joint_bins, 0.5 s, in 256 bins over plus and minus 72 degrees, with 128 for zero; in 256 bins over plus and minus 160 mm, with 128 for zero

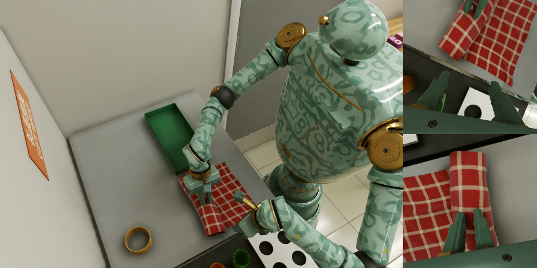R joints 56 4 -58 75 90 -104 -9, 478 54 73, -3 34 -94, 99 12 1, 14. L joints 33 41 -27 122 108 -123 22, 408 190 147, 13 -35 -93, -94 -34 0, 60. Torso joints 394. Base. Camera 661 468 1026, -22 -57 -79, -94 35 1

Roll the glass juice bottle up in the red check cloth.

121 135 126 149 128 123 142 32 128 128 128 128 128 128 128 139 128 128 128 128
